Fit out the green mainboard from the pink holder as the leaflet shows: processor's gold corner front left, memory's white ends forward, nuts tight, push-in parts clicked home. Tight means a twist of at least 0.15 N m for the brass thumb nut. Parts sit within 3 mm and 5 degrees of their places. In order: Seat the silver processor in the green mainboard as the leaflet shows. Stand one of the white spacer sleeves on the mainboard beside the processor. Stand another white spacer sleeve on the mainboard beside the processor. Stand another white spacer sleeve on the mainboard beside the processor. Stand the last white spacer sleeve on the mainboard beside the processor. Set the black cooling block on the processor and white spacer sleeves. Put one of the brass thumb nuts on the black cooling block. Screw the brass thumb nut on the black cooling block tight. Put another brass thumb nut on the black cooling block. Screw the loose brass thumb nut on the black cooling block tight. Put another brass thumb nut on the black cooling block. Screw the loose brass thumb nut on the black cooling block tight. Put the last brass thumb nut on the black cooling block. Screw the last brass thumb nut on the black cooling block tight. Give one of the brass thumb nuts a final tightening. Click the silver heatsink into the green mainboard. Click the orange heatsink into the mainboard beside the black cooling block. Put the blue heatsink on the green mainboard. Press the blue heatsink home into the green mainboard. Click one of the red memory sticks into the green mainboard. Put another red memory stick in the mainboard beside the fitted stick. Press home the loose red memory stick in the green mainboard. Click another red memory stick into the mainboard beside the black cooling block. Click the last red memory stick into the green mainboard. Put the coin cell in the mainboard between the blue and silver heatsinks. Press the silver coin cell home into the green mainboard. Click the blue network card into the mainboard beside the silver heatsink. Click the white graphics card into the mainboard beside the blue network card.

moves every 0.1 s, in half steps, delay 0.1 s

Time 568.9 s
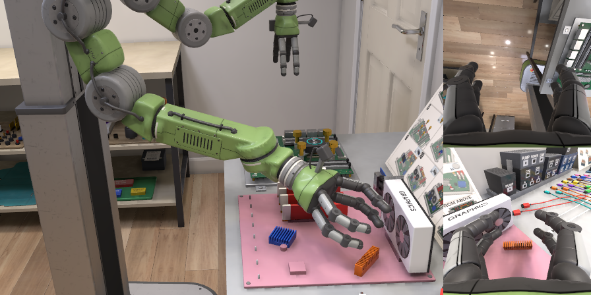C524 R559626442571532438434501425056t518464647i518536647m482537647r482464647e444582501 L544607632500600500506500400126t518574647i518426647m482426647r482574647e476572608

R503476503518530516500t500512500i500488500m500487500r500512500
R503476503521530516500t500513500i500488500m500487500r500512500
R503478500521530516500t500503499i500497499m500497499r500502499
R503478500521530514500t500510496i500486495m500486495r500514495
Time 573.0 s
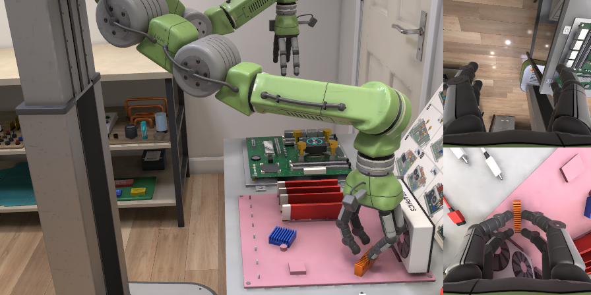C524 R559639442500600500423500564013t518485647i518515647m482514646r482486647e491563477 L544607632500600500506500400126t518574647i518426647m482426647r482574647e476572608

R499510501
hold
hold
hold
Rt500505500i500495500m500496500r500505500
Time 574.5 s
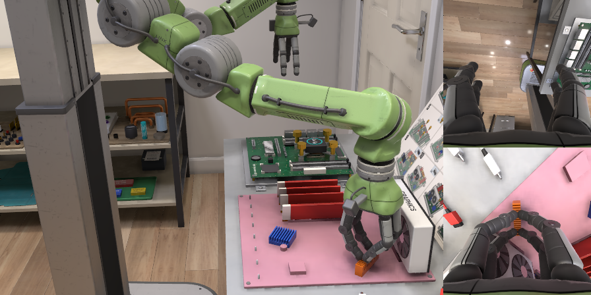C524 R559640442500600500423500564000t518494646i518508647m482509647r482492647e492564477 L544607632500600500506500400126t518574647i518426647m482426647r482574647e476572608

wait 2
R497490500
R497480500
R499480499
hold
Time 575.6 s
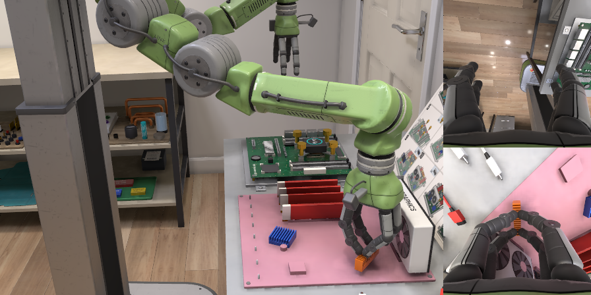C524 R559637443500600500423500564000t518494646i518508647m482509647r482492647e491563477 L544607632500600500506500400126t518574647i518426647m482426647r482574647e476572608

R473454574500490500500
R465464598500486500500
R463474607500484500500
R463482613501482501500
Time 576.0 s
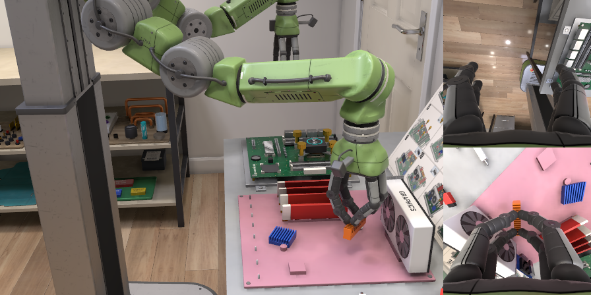C524 R555628456501600499419501559000t518494646i518508647m482509647r482492647e482566485 L544607632500600500506500400126t518574647i518426647m482426647r482574647e476572608

R467486615501480501500
R472488615501478501500
R478486615500478500500
R488484617500478500500
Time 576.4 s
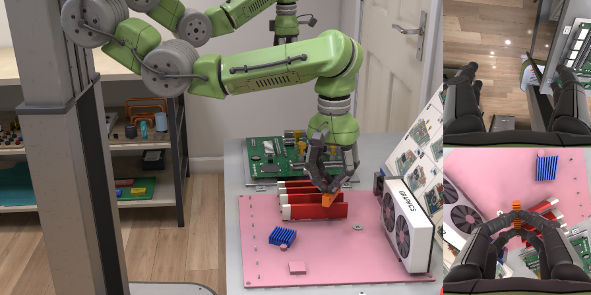C524 R548624483501600499411502546000t518494646i518508647m482509647r482492647e471569497 L544607632500600500506500400126t518574647i518426647m482426647r482574647e476572608

R496486617501478501500
R508486618501476501500
R516484615503476500500
R526484614501478499500
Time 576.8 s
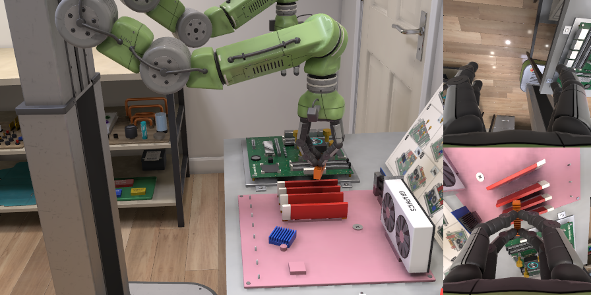C524 R548621503501600498406502533000t518494646i518508647m482509647r482492647e471569501 L544607632500600500506500400126t518574647i518426647m482426647r482574647e476572608

R533484610501478499500
R542484608501478499500
R546488607501480499500
R548494605501480499500
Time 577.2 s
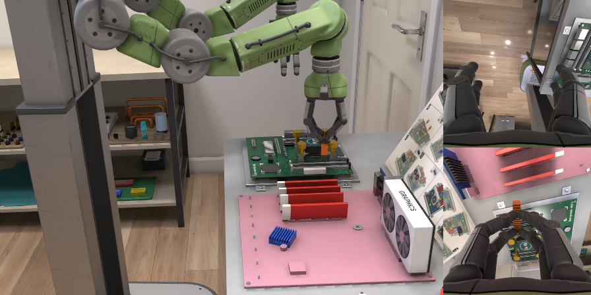C524 R555619526502600499402502517000t518494646i518508647m482509647r482492647e480566509 L544607632500600500506500400126t518574647i518426647m482426647r482574647e476572608

R546504604501482499500
R543520594501484499500
R538536579501488499500
R527550554503492497500
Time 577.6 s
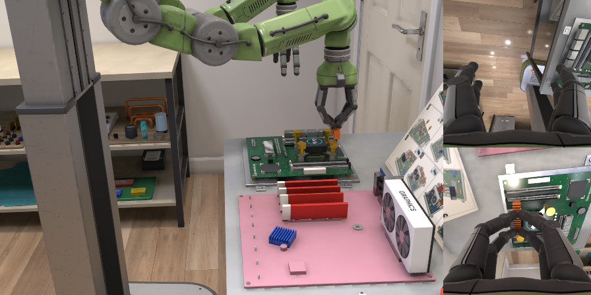C524 R565620548501600498400501504000t518494646i518508647m482509647r482492647e493560519 L544607632500600500506500400126t518574647i518426647m482426647r482574647e476572608

R516554529503496497500
R505546512503498497500
R501532501
R497516497
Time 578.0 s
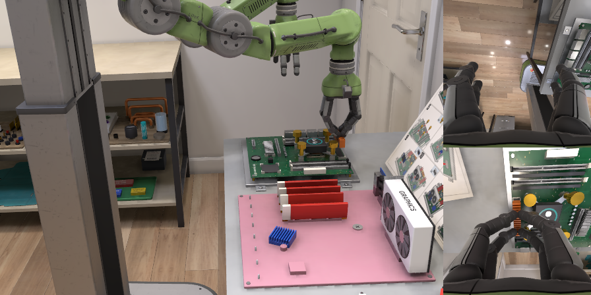C524 R569630556501600499400501500000t518494646i518508647m482509647r482492647e498558525 L544607632500600500506500400126t518574647i518426647m482426647r482574647e476572607

hold
hold
hold
hold
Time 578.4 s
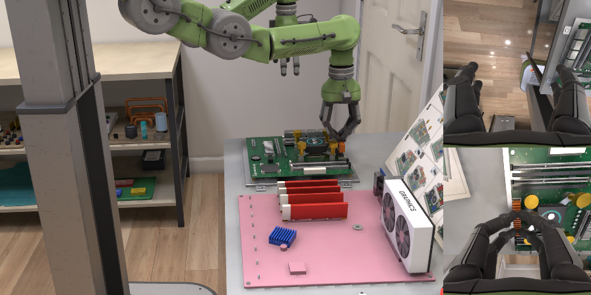C524 R569633556502600499400502500000t518494646i518508647m482509647r482492647e498559524 L544607632500600500506500400126t518574647i518426647m482426647r482574647e476572608

hold
R499498496
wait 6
R499506501501500501500
R499514501501498504500
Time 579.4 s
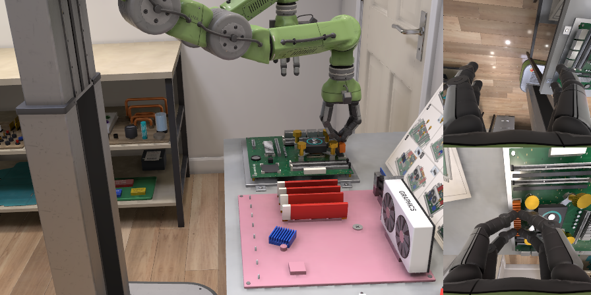C524 R570633556502600500400502500000t518494646i518508647m482509647r482492647e498559524 L544607632500600500506500400126t518574647i518426647m482426647r482574647e476572608

R499518501
R500516500
R499518499
R499520499
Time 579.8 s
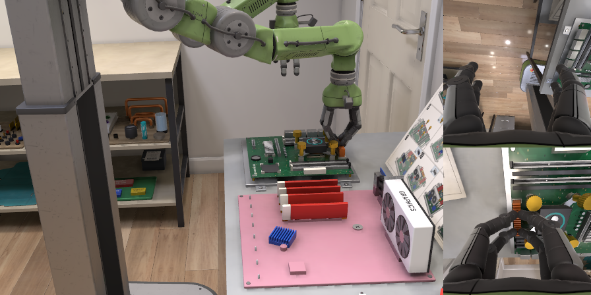C524 R570636556500600500400500499000t518494646i518508647m482509647r482492647e500558525 L544607632500600500506500400126t518574647i518426647m482426647r482574647e476572608

R499528499
R499534499
R499534499
hold
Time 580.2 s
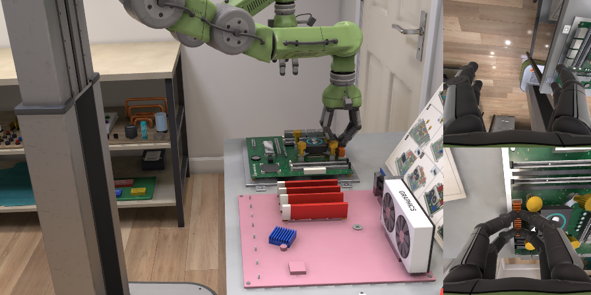C524 R570636556501600500400501500000t518495646i518509647m482510647r482493647e502557525 L543607632500600500506500400126t518574647i518426647m482426647r482574647e476572608

hold
R499522499
R497510500
R497500500
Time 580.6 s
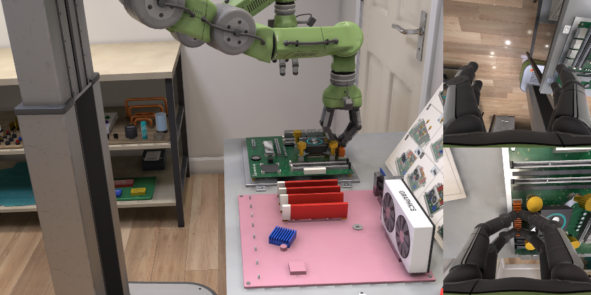C524 R570636556500600500400500500000t518495646i518509647m482510647r482493647e502557525 L543607632500600500506500400126t518574647i518426647m482426647r482574647e476572608

R497494500500500500500
R497492500
hold
hold
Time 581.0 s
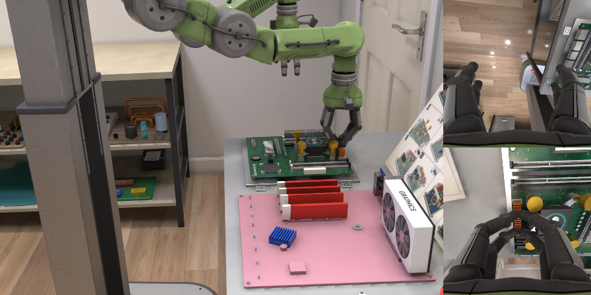C524 R570636556499600500400499500000t518495646i518509647m482510647r482493647e500559525 L544607632500600500506500400126t518574647i518426647m482426647r482574647e476572608

hold
Rt500519488i500468480r500532479
Rt500513492i500476486m500476486r500524485
Rt500501498i500492495m500492495r500507495
Rt500492500i500503499m500503499r500495499
Rt500491501i500505500m500505500r500493500
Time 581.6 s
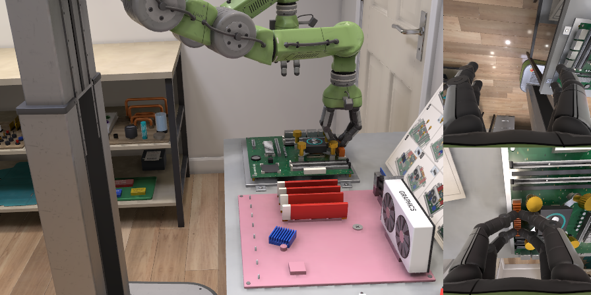C524 R570636556500600500400500500000t518494645i518509646m482509646r482492647e500559525 L544607632500600500506500400126t518574647i518426647m482426647r482574647e476572608

Ri500507501m500507501
Rt500497501i500504501m500506502r500496501
Rm500504501
Rm500503501
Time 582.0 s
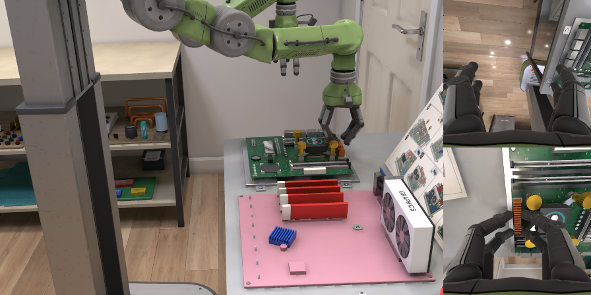C524 R570635556500600500400500500013t518486646i518514646m482515647r482486647e500558525 L544607632500600500506500400126t518574647i518426647m482426647r482574647e476572608

Rm500501500
Rm500499500
Rm500498500
hold
R497488497t500494500i500506500m500505500r500494500
R496472496t500489500i500511500m500511500r500488500
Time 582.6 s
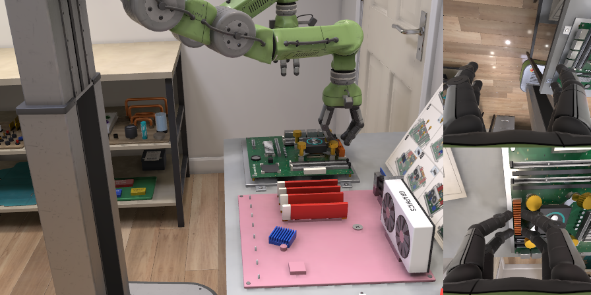C524 R570635556500600500400500500013t518485647i518514646m482515647r482486647e500558525 L544607632500600500506500400126t518574647i518426647m482426647r482574647e476572608

R489458483t500485500i500516500m500516500r500484500
R478454461500504500500t500487500i500514500m500514500r500486500
R466460436500508500500r500491500
R457472415500510500500
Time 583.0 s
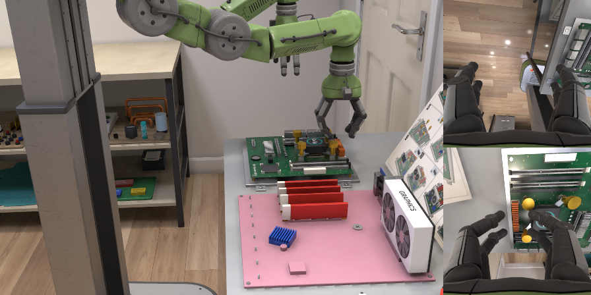C524 R568628553501600500400501500043t518470647i518529647m482529647r482471647e496560522 L544607632500600500506500400126t518574647i518426647m482426647r482574647e476572608

R450488402499512501500i500502500
R449498397499514501500
R449506397499514501500
R449508397499516501500
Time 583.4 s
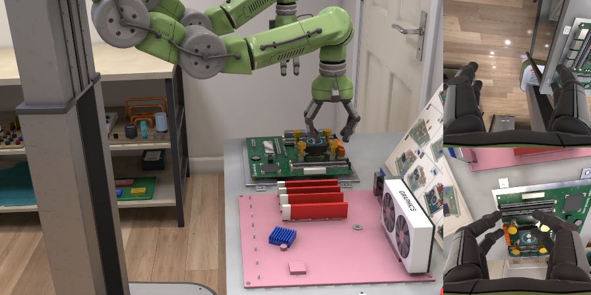C524 R559625534501600501400501509050t518467647i518533647m482533647r482467647e484567512 L544607632500600500506500400126t518574647i518426647m482426647r482574647e476572608

R448508399499516501500
R446510397499518501500
R448510396499518501500
R449510397500518500500
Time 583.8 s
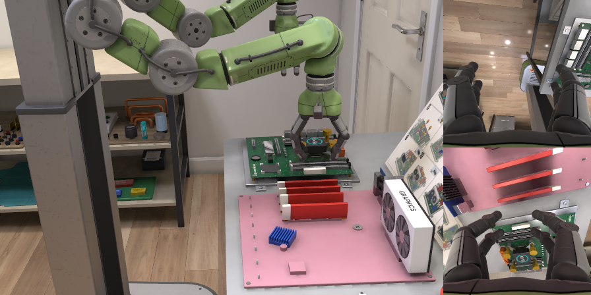C524 R548626514502600501402501520050t518467647i518533647m482533647r482467647e471571503 L544607632500600500506500400126t518574647i518426647m482426647r482574647e476572608

R449510397499516499500
R449508397497516500500
R449508397499516501500
R448510399499516501500
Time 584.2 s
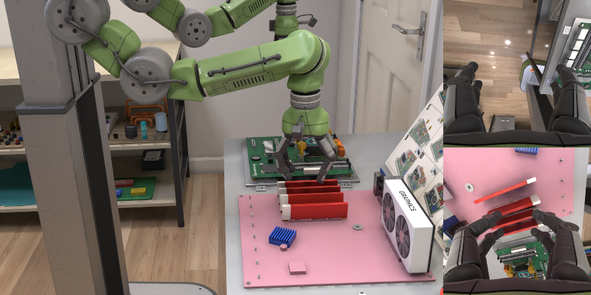C524 R538628493503600501405502532050t518467647i518533647m482533647r482467647e460573499 L544607632500600500506500400126t518574647i518426647m482426647r482574647e476572608

R449512400497514500500
R453516405497512500500
R460526420499510501500
R471538442499506501500
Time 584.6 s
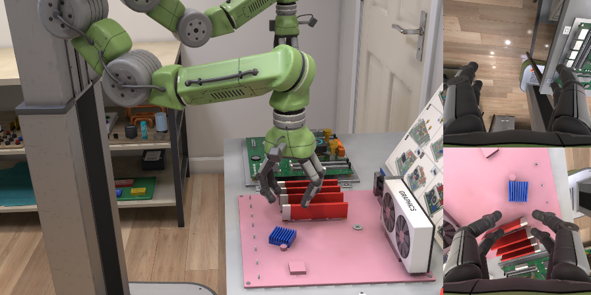C524 R527631471503600500409502542050t518467647i518533647m482533647r482467647e453574497 L544607632500600500506500400126t518574647i518426647m482426647r482574647e476572608

R482540465
R492532486497502500500
R496520496
hold
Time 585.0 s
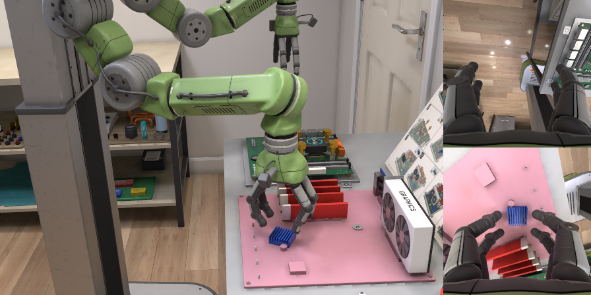C524 R524638465502600500410502544050t518467647i518533647m482533647r482467647e453576497 L544607632500600500506500400126t518574647i518426647m482426647r482574647e476572608

R497502500
hold
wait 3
R499500501
hold
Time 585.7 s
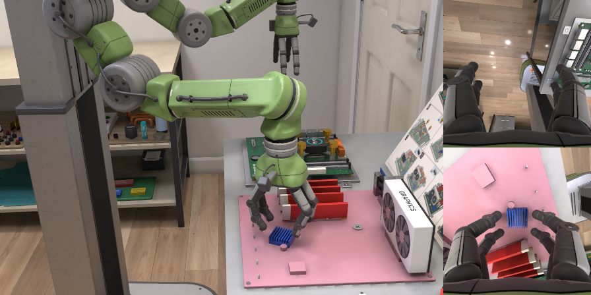C524 R524639465502600499410502544050t518467647i518533647m482533647r482467647e452576497 L544607632500600500506500400126t518574647i518426647m482426647r482574647e476572608

hold
hold
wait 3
R500512500501500501500
R501524501501500504500
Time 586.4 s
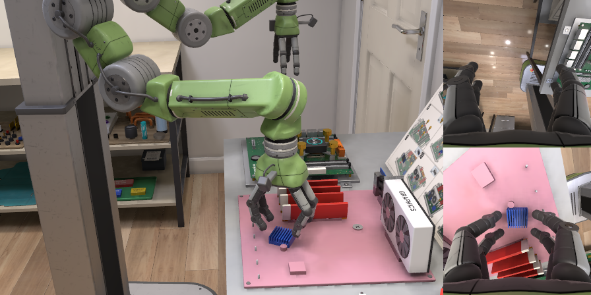C524 R524640465502600500410502544050t518467647i518533647m482533647r482467647e453576497 L544607632500600500506500400126t518574647i518426647m482426647r482574647e476572608

R501526501501500504500
R499520501
R497510500
R497504500
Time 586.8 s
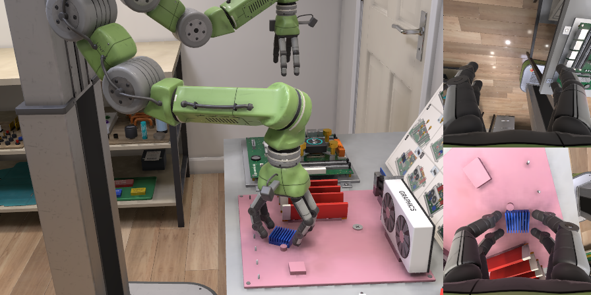C524 R524644465500600500410500544050t518467647i518533647m482533647r482467647e454577497 L544607632500600500506500400126t518574647i518426647m482426647r482574647e476572608

hold
hold
Rt500503500i500497500m500496500r500503500
Rt500505500i500495500m500494500r500505500
Rt500505500i500495500r500505500
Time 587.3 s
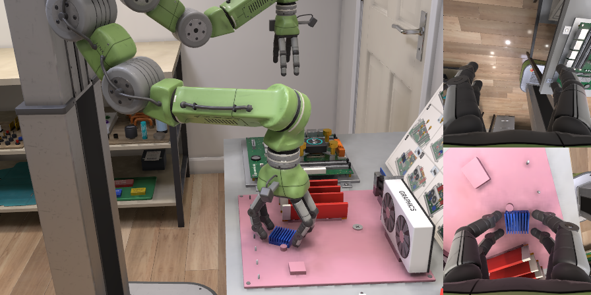C524 R524644465500600500410500544049t518468647i518533647m482533647r482467647e454577497 L544607632500600500506500400126t518574647i518426647m482426647r482574647e476572608

Rt500505500i500495500m500494500r500505500
Rt500505500i500495500m500494500r500506500
Rt500501500i500499500m500498500r500502500
Rt500513496i500482494m500481493r500519494
Rt500525490i500465485m500464483r500535484
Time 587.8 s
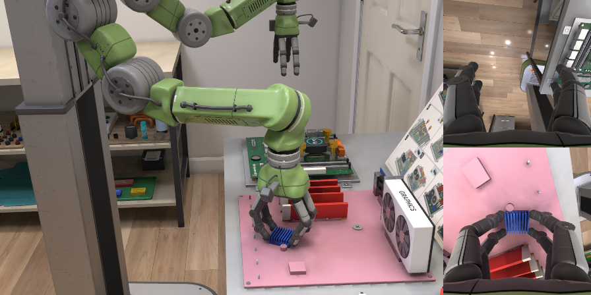C524 R524644465500600500410500544040t518473647i518528647m482528648r482472647e454577497 L544607632500600500506500400126t518574647i518426647m482426647r482574647e476572608

Rt500533484i500455476m500454474r500546475
Rm500456476r500545476
Rt500531485m500456476
hold
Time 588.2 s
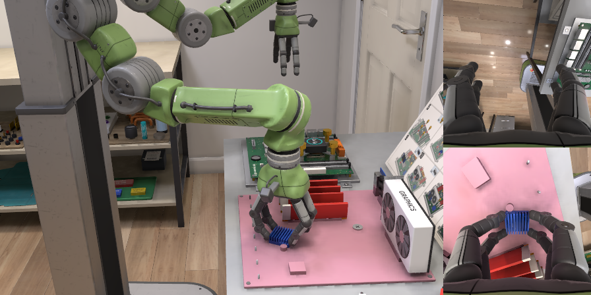C524 R524644465500600500410500544035t519475646i518526646m482526646r482474646e454577497 L544607632500600500506500400126t518574647i518426647m482426647r482574647e476572608

hold
R499480501
R496460504500502500500
R491440519500508500500
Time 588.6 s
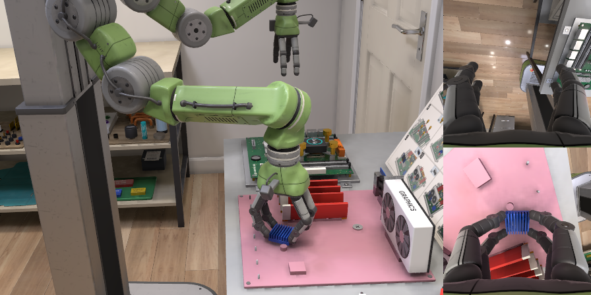C524 R524642465500600500410500544035t519475646i518526646m482526646r482474646e454577497 L544607632500600500506500400126t518574647i518426647m482426647r482574647e476572608

R484434536501516499500
R478442558501524499500
R471460575501532501500t500512495i500481490
R469480585501538501500i500485493
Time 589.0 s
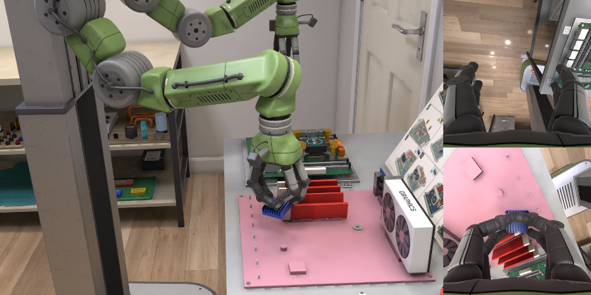C524 R521630474501600500417501556000t519493639i518502637m482525646r482474646e449574499 L544607632500600500506500400126t518574647i518426647m482426647r482574647e476572608

R476492571503532500500i500485492
R487500536503518500500t500511494i500484491
Ri500484490
hold
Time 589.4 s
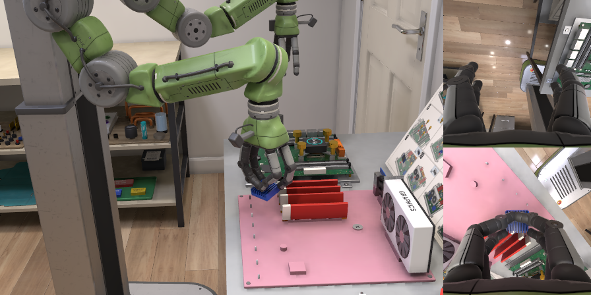C524 R517628486501600500428501570000t519492640i518503638m482525646r482474646e442575501 L544607632500600500506500400126t518574647i518426647m482426647r482574647e476572608

R499500499500500500500t500507496i500489494m500460481r500539481
Rt500501499i500497499m500468487r500531487
Rt500494502i500506503m500478493r500522493
Rt500488504i500516506m500488497r500512497
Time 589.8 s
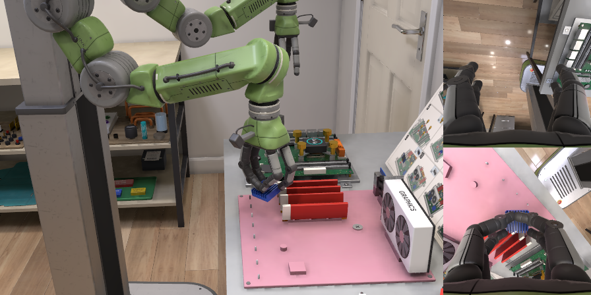C524 R517629485501600501428500570000t519490641i518504639m482526646r482474646e442575501 L544607632500600500506500400126t518574647i518426647m482426647r482574647e476572608

Rt500485505i500521507m500495499r500504499
Rt500497501i500504501m500482495r500517495
R501498510500504500500t500515493i500480489m500465485r500534485
R502500526499508501500t500526486i500465479m500455474r500545475
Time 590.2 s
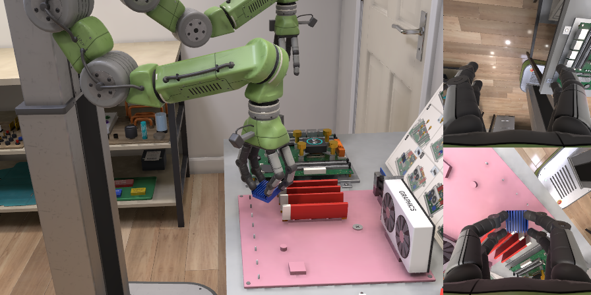C524 R517629486501600501429500570020t519480645i518516644m482526647r482473646e442575501 L544607632500600500506500400126t518574647i518426647m482426647r482574647e476572608

R502502544497514503500t500522488i500474484m500455475r500544476
R506502560497522503500t500511494i500486493
R508502568497528503500t500511495m500456476
R508502571497532506500t500512495
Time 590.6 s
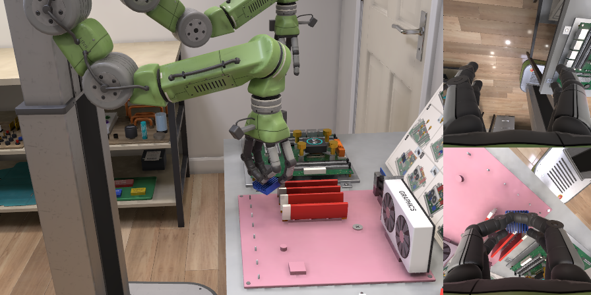C524 R519629497499600498440501580000t519491640i518501637m482525646r482474646e443576500 L544607632500600500506500400126t518574647i518426647m482426647r482574647e476572608

R510502573498536507500
R509502563498532507500t500512494i500486492
R504500534500518503500t500508495i500490494m500460479r500540480
Rt500502498i500498499m500468486r500532487
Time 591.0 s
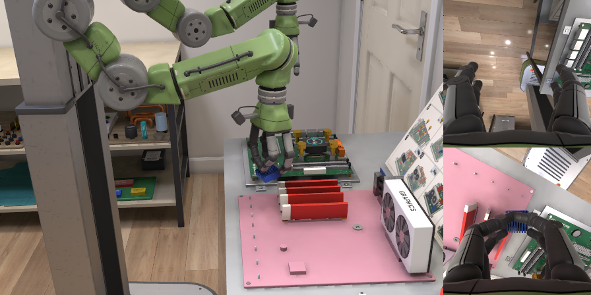C524 R521630509494600496457501590000t519492641i518502638m482525646r482474646e448576501 L544607632500600500506500400126t518574647i518426647m482426647r482574647e476572608

R496498498t500495501i500507503m500477492r500523492
Rt500489504i500516507m500487497r500513497
Rt500485505i500522508m500495499r500504499
Rt500501500i500500499m500477492r500522493
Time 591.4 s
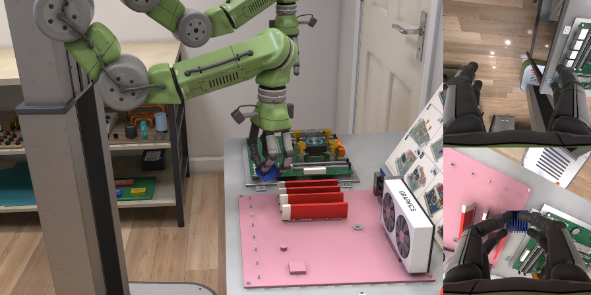C524 R521630509494600497458500591019t519481644i518516644m482526647r482473646e448576501 L544607632500600500506500400126t518574647i518426647m482426647r482574647e476572608

Rt500518491i500476486m500461481r500539482
Rt500525487i500466480m500455475r500545475
Rt500515492i500478488m500456476r500545476
Rt500507497i500490496m500460480r500540480
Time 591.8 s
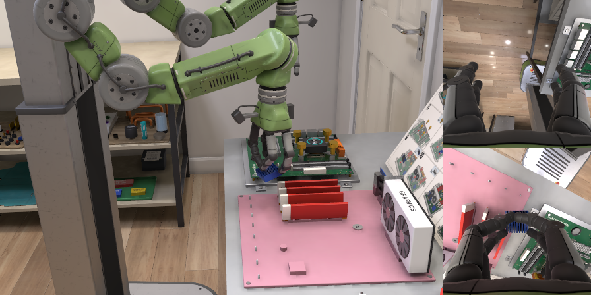C524 R521630509494600497458500591000t519492639i518502636m482525646r482474646e448576501 L544607632500600500506500400126t518574647i518426647m482426647r482574647e476572608

Rt500501500i500499501m500468487r500532487
Rt500495502i500508504m500477492r500523492
Rt500489504i500516506m500487497r500513497
Rt500484505i500522507m500496499r500504499
Rt500501500i500500499m500477492r500522493
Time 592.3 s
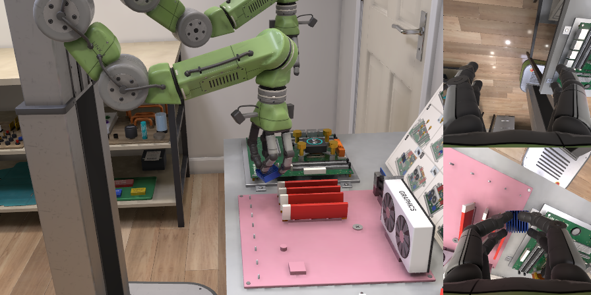C524 R521630509494600497458500591013t519483643i518512642m482526647r482473646e448576501 L544607632500600500506500400126t518574647i518426647m482426647r482574647e476572608

Rt500518492i500476488m500461482r500539482
Rt500525488i500466481m500455476r500545476
Rt500516492i500478487
Rt500507497i500490496m500460480r500541480
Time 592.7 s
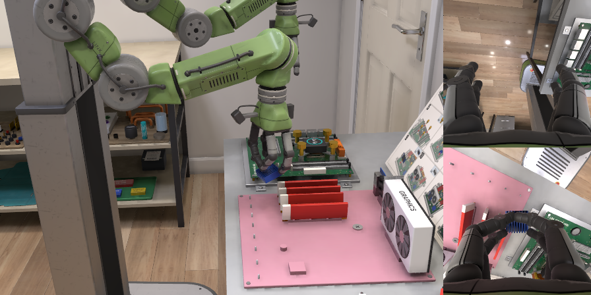C524 R521630509494600497458500591000t519492640i518502637m482525646r482474646e448576501 L544607632500600500506500400126t518574647i518426647m482426647r482574647e476572608

Rt500501499i500499500m500468486r500532486
Rt500494502i500507504m500477492r500523492
Rt500488504i500516506m500487496r500513496
Rt500484505i500522507m500496499r500504499
Rt500501500i500500499m500478493r500523493
Rt500519492i500476487m500462482r500539482
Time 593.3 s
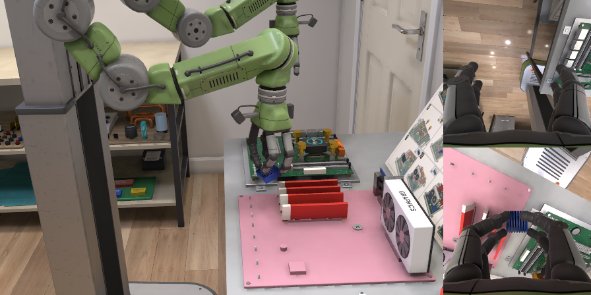C524 R521630509494600497458500591025t519478644i518519644m482526646r482473646e448576501 L544607632500600500506500400126t518574647i518426647m482426647r482574647e476572608

Rt500526488i500466481m500455476r500545476
Rt500516492i500478488
Rt500507497i500490496m500460480r500540480
Rt500501500i500499501m500468487r500532487
Rt500494502i500508504m500477492r500523492
Rt500488504i500516507m500487497r500513497
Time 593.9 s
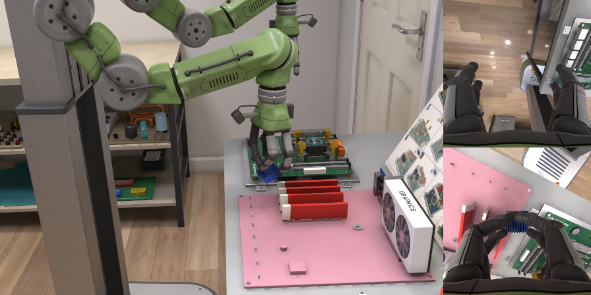C524 R521630509494600497458500591000t519491640i518502638m482525646r482474646e448576501 L544607632500600500506500400126t518574647i518426647m482426647r482574647e476572608

Rt500484505i500522507m500496499r500504499
Rt500501499i500500499m500477492r500523492
Rt500519491i500476486m500461481r500539481
Rt499526487i500466480m500455475r500545476
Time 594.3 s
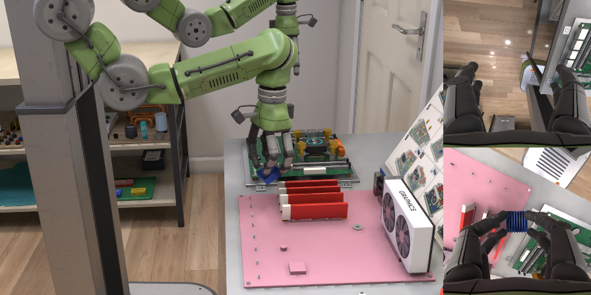C524 R521630509494600497458500591017t519482643i518515642m482526646r482473646e448576501 L544607632500600500506500400126t518574647i518426647m482426647r482574647e476572608

Rt500516492i500478487
Rt500507497i500490496m500459479r500541480
Rt500501500i500498501m500467486r500533487
Rt500495502i500507504m500476491r500524492
Rt500489504i500515506m500486496r500514496
Rt500485505i500520507m500494499r500507499
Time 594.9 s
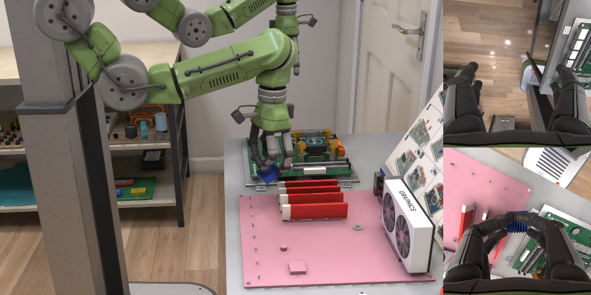C524 R521630509494600497458500591000t519490640i518504638m482525646r482474646e448576501 L544607632500600500506500400126t518574647i518426647m482426647r482574647e476572608

Rt500501499i500498499m500475491r500525491
Rt500519491i500475486m500460480r500540481
Rt500524488i500468481m500455475r500545476
Rt500514493i500480488
